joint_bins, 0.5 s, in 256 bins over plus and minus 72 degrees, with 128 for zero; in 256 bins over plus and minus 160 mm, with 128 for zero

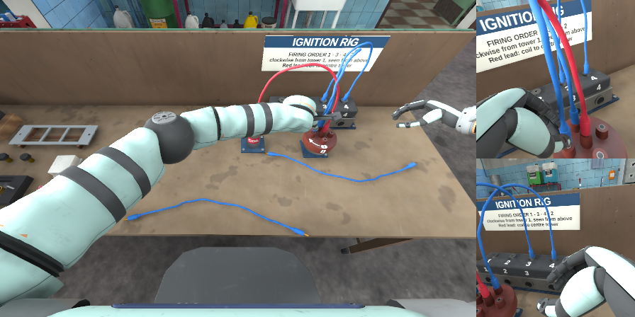R joints 16 54 19 79 119 -85 34, 499 -458 195, 11 76 -64, 99 -14 0, 22, tips 13 22 104, 18 57 105, 3 57 105. L joints 84 -1 -76 56 51 -52 115, 536 -251 133, -1 -56 -83, -100 4 -2, 6, tips 12 -29 104, 18 -50 106, 4 -46 106. Torso joints 273. Base. Head 0 52. Camera 116 -3 587, 54 0 -84, 0 -100 0

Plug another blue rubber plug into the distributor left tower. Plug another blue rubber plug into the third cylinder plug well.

128 128 128 128 128 128 128 71 128 128 128 128 128 128 128 128 128 131 127 120 125 130 134 132 0 131 116 120 128 136 124 128 133 126 127 128 128 128 128 128
